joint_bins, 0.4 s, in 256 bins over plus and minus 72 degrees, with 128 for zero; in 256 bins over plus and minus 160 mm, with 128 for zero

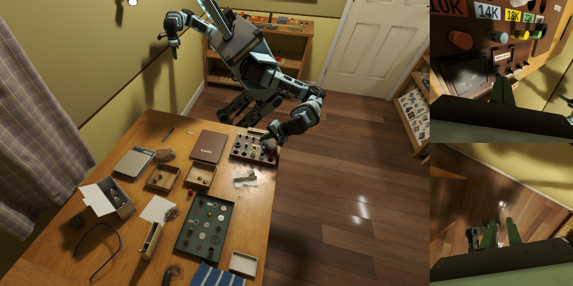R joints 151 58 -95 120 109 -98 61, 438 -266 162, 0 -1 -100, 1 -100 1, 23. L joints 142 142 -96 109 121 -92 8, 181 559 46, 41 -53 -75, 45 -60 67, 1. Torso joints 260. Base. Camera 687 1223 843, -24 -65 -72, -94 34 0

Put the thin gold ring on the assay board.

128 128 128 128 128 128 128 53 128 128 127 128 128 128 128 0 128 128 128 128
